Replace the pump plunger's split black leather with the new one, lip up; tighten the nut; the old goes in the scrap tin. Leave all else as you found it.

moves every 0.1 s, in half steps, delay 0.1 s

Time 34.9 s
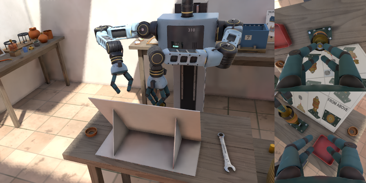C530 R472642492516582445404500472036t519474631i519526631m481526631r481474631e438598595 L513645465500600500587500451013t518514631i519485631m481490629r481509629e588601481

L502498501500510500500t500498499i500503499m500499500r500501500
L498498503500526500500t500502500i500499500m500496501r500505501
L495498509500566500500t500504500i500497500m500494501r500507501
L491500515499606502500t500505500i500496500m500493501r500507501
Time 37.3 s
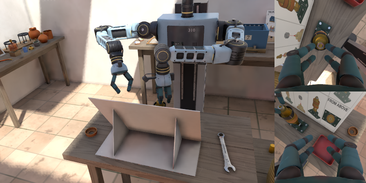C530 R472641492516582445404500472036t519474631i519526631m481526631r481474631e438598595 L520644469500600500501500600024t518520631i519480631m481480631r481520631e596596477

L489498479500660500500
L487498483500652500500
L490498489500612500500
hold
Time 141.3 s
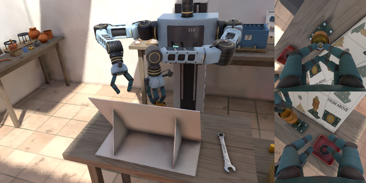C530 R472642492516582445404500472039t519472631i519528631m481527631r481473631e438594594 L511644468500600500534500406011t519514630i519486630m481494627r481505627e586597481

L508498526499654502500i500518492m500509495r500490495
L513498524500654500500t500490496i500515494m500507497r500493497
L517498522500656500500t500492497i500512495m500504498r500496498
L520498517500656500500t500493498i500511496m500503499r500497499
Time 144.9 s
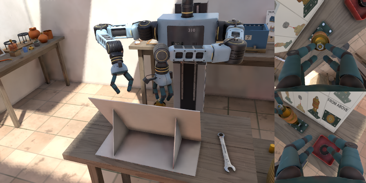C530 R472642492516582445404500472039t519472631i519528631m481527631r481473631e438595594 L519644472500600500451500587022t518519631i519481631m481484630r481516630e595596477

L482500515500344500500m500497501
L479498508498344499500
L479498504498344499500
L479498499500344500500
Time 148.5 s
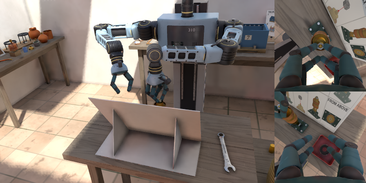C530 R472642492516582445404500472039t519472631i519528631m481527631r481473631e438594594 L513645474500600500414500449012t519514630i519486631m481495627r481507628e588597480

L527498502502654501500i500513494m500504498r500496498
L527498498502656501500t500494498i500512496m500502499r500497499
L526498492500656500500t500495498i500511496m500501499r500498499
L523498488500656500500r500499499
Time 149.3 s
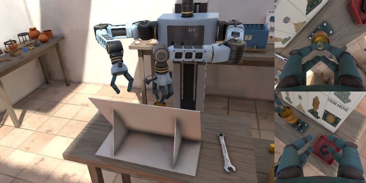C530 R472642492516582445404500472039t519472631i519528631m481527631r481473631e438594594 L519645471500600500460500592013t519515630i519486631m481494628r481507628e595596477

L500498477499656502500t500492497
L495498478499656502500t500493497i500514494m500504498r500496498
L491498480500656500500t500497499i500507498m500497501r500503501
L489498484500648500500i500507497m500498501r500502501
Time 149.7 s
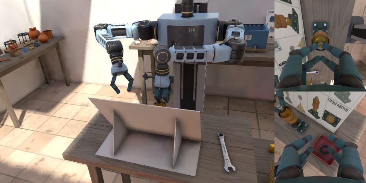C530 R472642492516582445404500472039t519472631i519528631m481527631r481473631e438594594 L519645467500600500543500590013t519515630i519486631m481494628r481507628e595595477

L490498489500608500500t500494499i500511496m500501500r500499500
L495498497499562502500t500493497i500512495m500504498r500496498
Lt500492497i500513495
L502498501t500493498i500511496m500502499r500498499
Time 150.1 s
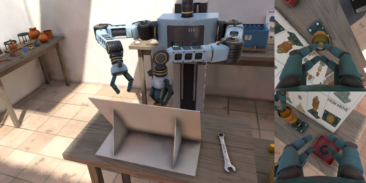C530 R472642492516582445404500472039t519472631i519528631m481527631r481473631e438594594 L518645465500600500585500553013t519515631i519486631m481494628r481507628e593594478

Lt500494498m500501500r500499500
hold
L503498502500498500500t500496499i500508497
L503498502500490500500t500498500i500503500m500501500r500499500
L507498504500474500500t500501500i500499500m500499500r500501500
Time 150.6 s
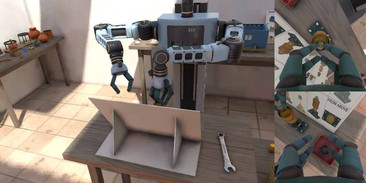C530 R472642492516582445404500472039t519472631i519528631m481527631r481473631e438594594 L517645465500600500586500552013t519515631i519486631m481493628r481508628e593594478

L511498509500436500500t500503500i500497500m500497500r500503500
L514498515500396500500t500504500i500496500m500496500r500504500
L514498520500366500500t500503500m500496500r500504500
L512500523500352500500i500497500m500494501r500506501e511512497
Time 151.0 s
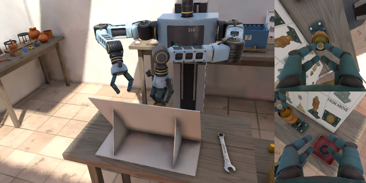C530 R472642492516582445404500472039t519472631i519528631m481527631r481473631e438594594 L518644466500600500568500574019t518518631i519483631m481491628r481510629e594594478

L509500524500346500500m500493502r500507502
L503500525500344500500m500493502r500506502
L499498525500344500500m500494502r500505502
L494498525500344500500r500503501
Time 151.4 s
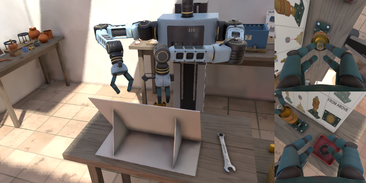C530 R472642492516582445404500472039t519472631i519528631m481527631r481473631e438595594 L520645470500600500492500600023t518520631i519480631m481484630r481517630e596596477

L489498522500344500500
L484498518500344500500
L480498514500344500500m500499500r500501500
L480500509500344500500
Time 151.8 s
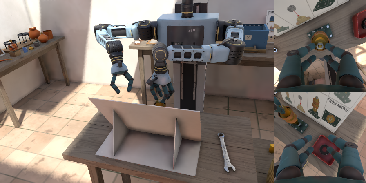C530 R472642492516582445404500472039t519472631i519528631m481527631r481473631e438595594 L518644473500600500419500559023t518520631i519480631m481481631r481519631e594596478

L479500504500344500500
L479500499500344500500
L481498493500344500500
L481498489500344500500
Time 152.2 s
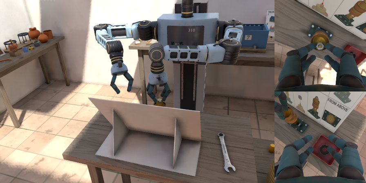C530 R472642492516582445404500472039t519472631i519528631m481527631r481473631e438595594 L514644474500600500402500478023t518520631i519480631m481480631r481520631e590596479

L484498483500344500500e477508512
L488500481500344500500
L494500480500344500500
L499500478498344499500
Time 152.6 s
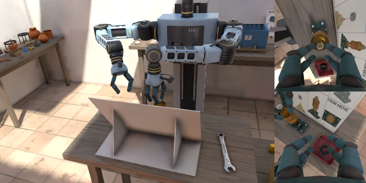C530 R472642492516582445404500472039t519472631i519528631m481527631r481473631e438595594 L511644472500600501453501412023t518520631i519480631m481480631r481520631e587597481

L505498477498344499500
L508498479498344499500
L514498480500344500500
L518498483500352500500
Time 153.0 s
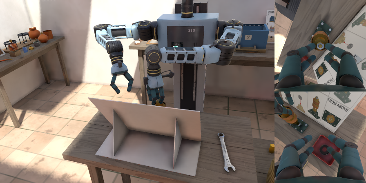C530 R472642492516582445404500472039t519472631i519528631m481527631r481473631e438595594 L511644468500600500536500407023t518520631i519480631m481480631r481520631e586598481

L514498488500392500500
L510498495500438500500
hold
hold
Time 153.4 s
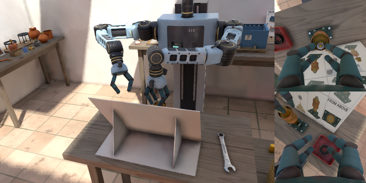C530 R472642492516582445404500472039t519472631i519528631m481527631r481473631e438595594 L513644465500600500585500448023t518520631i519480631m481480631r481520631e587598481

hold
hold
L502500501500504500500t500495500i500506500m500505500r500495500
L502500501500508500500
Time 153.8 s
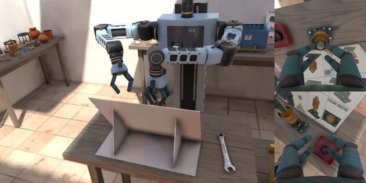C530 R472642492516582445404500472039t519472631i519528631m481527631r481473631e438595594 L513644465500600500587500451023t518519631i519480631m481480631r481520631e587598481

L501500503500516500500r500495500
L500498504499530502500t500498499i500504498m500503499r500496499
L494498510499566502500t500493497i500511495m500509496r500491496
L491498515499604502500t500490496i500516493m500514494r500486494
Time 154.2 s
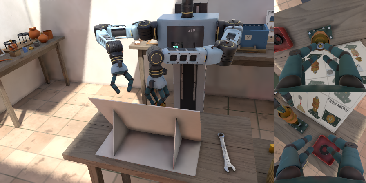C530 R472642492516582445404500472039t519472631i519528631m481527631r481473631e438595594 L512644466500600500581500442015t519516631i519485631m481485630r481514631e587598481

L490498520500634500500t500490496
L493498524500648500500t500490496
L499498525500652500500m500505498r500495498
L502498527500654500500t500491496i500513494m500504498r500496498
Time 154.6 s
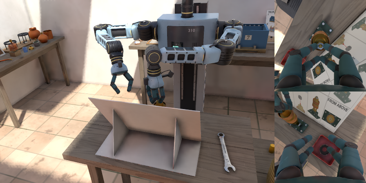C530 R472642492516582445404500472039t519472631i519528631m481527631r481473631e438595594 L510645468500600500524500403012t519515630i519486630m481493627r481506627e586597481

L508498526500654500500t500492497
L512498523500656500500
L518498520502656501500
L520498517502656501500
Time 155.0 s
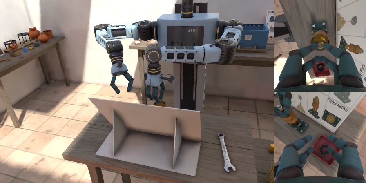C530 R472642492516582445404500472039t519472631i519528631m481527631r481473631e438595594 L511645472500600500443500418012t519515630i519486630m481493627r481506627e587597481

L525498513500654500500
L525498508499654502500t500491497i500515494m500505498r500495498
L527498502500654500500
L527498498500656500500
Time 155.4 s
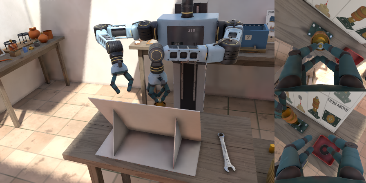C530 R472642492516582445404500472039t519472631i519528631m481527631r481473631e438595594 L515645474500600500401500488012t519515630i519486630m481493627r481506627e590596479

L526498492500656500500t500493497i500513495m500503499r500497499
L523498488502656501500i500511496m500502499r500498499
L519498484502654501500
L516498482500654500500i500512495
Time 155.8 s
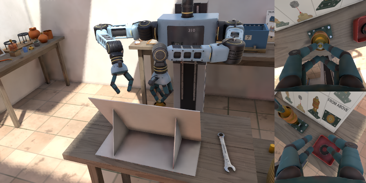C530 R472642492516582445404500472039t519472631i519528631m481527631r481473631e438595594 L518645473500600500426500567013t519515630i519486630m481493627r481506628e594596478

L511498478499656502500t500492497i500514495m500504498r500496498
L505498477499656502500t500491497m500505498
L500498477502656501500i500514494r500495498
L495498478500656500500
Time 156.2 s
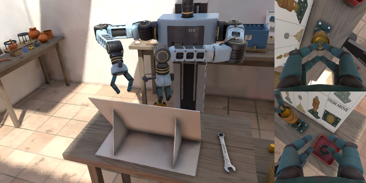C530 R472642492516582445404500472039t519472631i519528631m481527631r481473631e438595594 L520645469500600500502500600012t519515630i519486631m481493627r481506627e596595477

L491498480500656500500
L487498483499648502500t500492497i500513494m500503498r500497498
L490498489499608502500
Lt500493497i500512495m500502499r500498499
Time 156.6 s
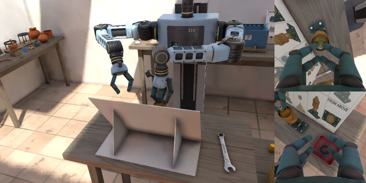C530 R472642492516582445404500472039t519472631i519528631m481527631r481473631e438595594 L518645466500600500575500566013t519515630i519486631m481493627r481506627e594594478

L498498499500526500500
Lt500492497i500513495m500503499r500497499
Lt500491497i500515494m500505498r500495498
Lt500490496i500516493m500506497r500494497
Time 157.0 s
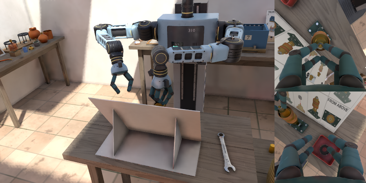C530 R472642492516582445404500472039t519472631i519528631m481527631r481473631e438595594 L517645465501600500586499552013t519515630i519486631m481493627r481506627e593594478

Lt500489496i500517493m500508497r500493497
L503496502499498502500t500492497i500513495m500505498r500495498
L503496502499490502500t500497499i500504498m500502499r500498499
L507498504499474502500t500501500i500499500m500498500r500501500
L511498509500436500500t500503500i500497500m500496500r500503500
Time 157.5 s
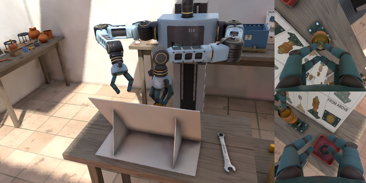C530 R472642492516582445404500472039t519472631i519528631m481527631r481473631e438595594 L518645465500600500584500554013t519515630i519485631m481493627r481506628e593594478

L514498515500396500500t500503500i500496500r500504500
L514498520500366500500r500503500
L513498522500352500500m500495501r500506501e511512497
L509500524500346500500t500501500i500498500m500493502r500507502
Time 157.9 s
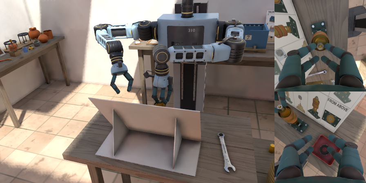C530 R472642492516582445404500472039t519472631i519528631m481527631r481473631e438595594 L519644468500600500544500590020t519518630i519482631m481490627r481510628e595594477

L503500525500344500500m500492503r500508503
L499500525500344500500
L494498525500344500500t500501501m500496502r500504502
L489498522500344500500
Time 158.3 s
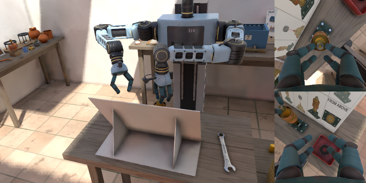C530 R472642492516582445404500472039t519472631i519528631m481527631r481473631e438595594 L519644471500600500461500592023t519519630i519480631m481482630r481518630e595596477

L484498518500344500500
L482500515500344500500m500499500r500501500
L479500511500344500500m500499500
L479498504500344500500
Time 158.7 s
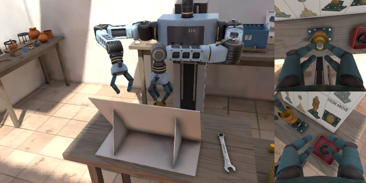C530 R472642492516582445404500472039t519472631i519528631m481527631r481473631e438595594 L516644474500600500405500531024t519520631i519480631m481481631r481519631e593596478

L478498498500344500500
L479498492500344500500
L481500489500344500500e474510512
L486500485498344499500
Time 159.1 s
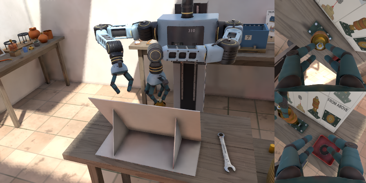C530 R472642492516582445404500472039t519472631i519528631m481527631r481473631e438595594 L513644473500600501414500448024t519520631i519480631m481480631r481520631e589596480

L490500482498344499500
L494498480498344499500
L499498478498344499500
L505498477500344500500
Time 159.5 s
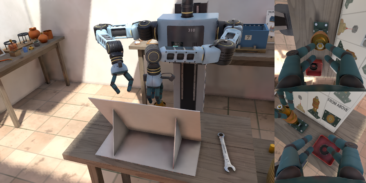C530 R472642492516582445404500472039t519472631i519528631m481527631r481473631e438595594 L510644470500600500483500401024t519520631i519480631m481480631r481520631e586597481

L509500477500344500500
L515500479500344500500
L518498483498352499500
L513498489498392499500
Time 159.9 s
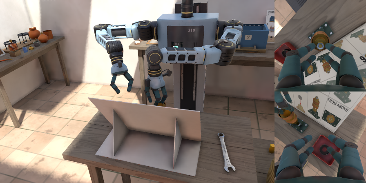C530 R472642492516582445404500472039t519472631i519528631m481527631r481473631e438595594 L512644466500600501564500423024t519520631i519480631m481480631r481520631e586598481

L509498496500438500500
hold
hold
hold
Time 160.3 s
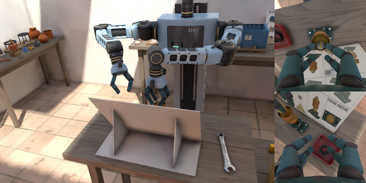C530 R472642492516582445404500472039t519472631i519528631m481527631r481473631e438595594 L513644465500600500587500451024t519520631i519480631m481480631r481520631e587598481

hold
L502500501499504502500t500494500i500504500m500505500r500495500
L502500501499508502500
L501500503500516500500i500504500r500495500
L500498504500530500500t500497499i500502499m500502499r500497499
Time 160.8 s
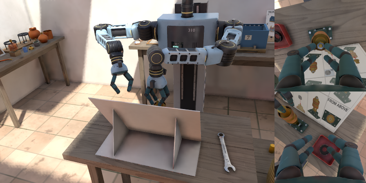C530 R472642492516582445404500472039t519472631i519528631m481527631r481473631e438595594 L513644465500600500587500450018t519516632i519483631m481483631r481517631e588598480

L495498509500568500500t500494497i500508497m500508497r500492497
L491498515500606500500i500507497m500507497r500493497
L490498520499636502500t500493497i500510497m500508497r500492497
L493498524499650502500t500491496i500513495m500509496r500491496
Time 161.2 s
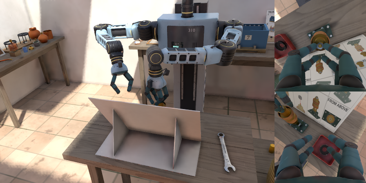C530 R472642492516582445404500472039t519472631i519528631m481527631r481473631e438595594 L512645466500600501567500426014t519515631i519484630m481489629r481510629e587598481

L498498527499656502500t500490496i500514494m500508496r500492496
L502498527500658500500t500489496i500515494m500507497r500493497
L508498526500658500500
L513498524500658500500
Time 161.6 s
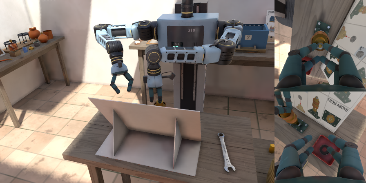C530 R472642492516582445404500472039t519472631i519528631m481527631r481473631e438595594 L511645470500600500490500400012t519514630i519485630m481494627r481506627e586597481

L517498522500658500500i500514495m500506498r500494498
L522498518500658500500t500491497i500513495m500505498r500495498
L525498513500658500500m500504498r500496498
L527498509502658501500t500492498i500511496m500503499r500497499
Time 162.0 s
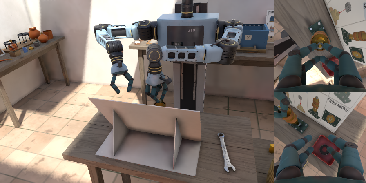C530 R472642492516582445404500472039t519472631i519528631m481527631r481473631e438595594 L512645473500600500418500443012t519514630i519485630m481493628r481506628e589596480

L528498503502658501500t500493497i500510496m500502499r500498499
L527500498500658500500t500494498i500509497m500501500r500499500
L526500492500658500500t499495498i500507497m500499500r500501500
L524500487500658500500i500507498m500499501
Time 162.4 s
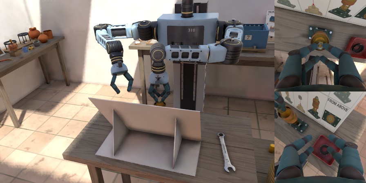C530 R472642492516582445404500472039t519472631i519528631m481527631r481473631e438595594 L516645474500600500403500526013t519514631i519485630m481493628r481506628e593596478

L520500482500658500500t500496499i500505498m500498501r500503501
L517498480500658500500i500507498r500501501
L511498478500658500500t500494498i500508497m500501499r500499499
L506498475500658500500i500507498m500501500r500499500
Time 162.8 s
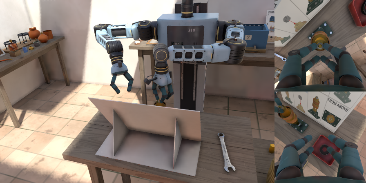C530 R472642492516582445404500472039t519472631i519528631m481527631r481473631e438595594 L519645471500600500457500591014t519515631i519485630m481491629r481508629e596595477

L500500477500658500500t500495498m500499500
L496500479502650501500m500499500r500501500
L495500485500610500500
L498500492500564500500
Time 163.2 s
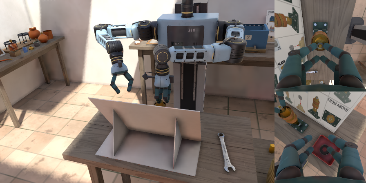C530 R472642492516582445404500472039t519472631i519528631m481527631r481473631e438595594 L519644468500600500541500591014t519515631i519484631m481491629r481508629e595594477

Lt499494498i500509496m500502499r500498499
Lt499493498i500511496m500504499r500496499
Lt499492498i500511496m500505499
Li500511496m500504499r500496499
